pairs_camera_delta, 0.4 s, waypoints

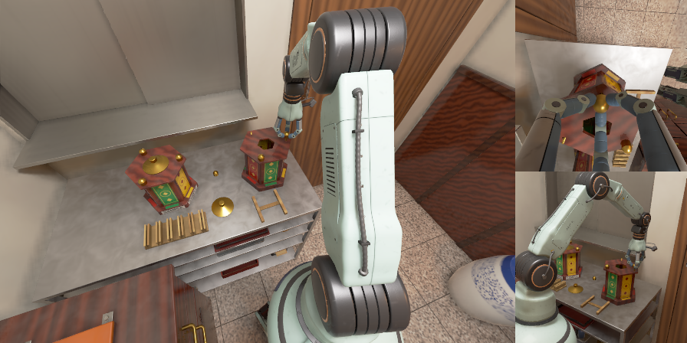R 116 -150 803, 0 63 78, -14 77 -62, 18, tips 0 -17 145, 14 8 145, -16 9 145. Base. Head -34 51. Camera 756, 0 -62 -78

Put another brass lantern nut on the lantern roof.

position x=+0 y=+6 z=+7 rotation rx=+0.1 ry=+0.0 rz=+0.0 grip=-15 thumb thumb_x=+0 thumb_y=+11 thumb_z=-6 index index_x=-17 index_y=-7 index_z=-10 middle middle_x=+16 middle_y=-10 middle_z=-9 | base forward=+0 left=+0 turn_left=+0.0 | head pan=+0.1 tilt=+0.0
